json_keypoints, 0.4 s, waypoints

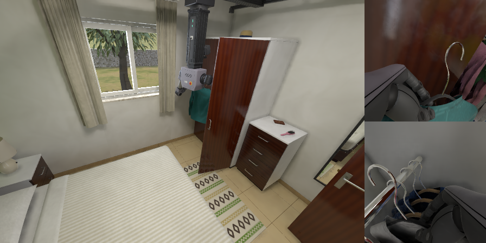R 763 -416 1557, 81 -5 -58, -15 -98 -13, 5, tips 16 34 124, 21 54 125, 5 55 124, -12 56 121, -30 55 108. L 460 171 1317, 8 -81 -59, -100 -10 0, 5, tips 16 -33 124, 21 -52 125, 5 -55 125, -12 -58 120, -29 -54 109. Base. Camera -1341 -1275 1979, 59 63 -50, 75 -66 5
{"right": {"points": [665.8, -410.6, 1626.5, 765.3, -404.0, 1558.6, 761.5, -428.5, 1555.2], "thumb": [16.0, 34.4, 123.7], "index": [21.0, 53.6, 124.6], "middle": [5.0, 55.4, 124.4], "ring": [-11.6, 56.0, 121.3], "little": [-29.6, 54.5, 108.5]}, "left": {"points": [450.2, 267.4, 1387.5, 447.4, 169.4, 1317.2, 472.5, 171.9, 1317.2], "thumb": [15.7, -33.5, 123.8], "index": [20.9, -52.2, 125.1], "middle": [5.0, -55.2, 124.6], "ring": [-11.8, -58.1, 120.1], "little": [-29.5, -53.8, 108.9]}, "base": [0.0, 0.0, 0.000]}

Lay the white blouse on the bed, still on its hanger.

{"right": {"points": [583.2, -393.8, 1628.8, 682.4, -389.6, 1560.6, 679.3, -409.2, 1557.9], "thumb": [19.8, 68.9, 106.7], "index": [19.0, 34.5, 114.6], "middle": [5.0, 45.6, 119.5], "ring": [-11.7, 52.2, 119.9], "little": [-30.6, 54.6, 108.6]}, "left": {"points": [450.3, 267.6, 1387.8, 450.1, 169.7, 1317.6, 470.0, 171.7, 1317.7], "thumb": [19.0, -67.6, 107.7], "index": [19.8, -33.6, 115.9], "middle": [5.0, -46.5, 119.9], "ring": [-11.8, -55.3, 119.1], "little": [-29.7, -51.7, 108.3]}}
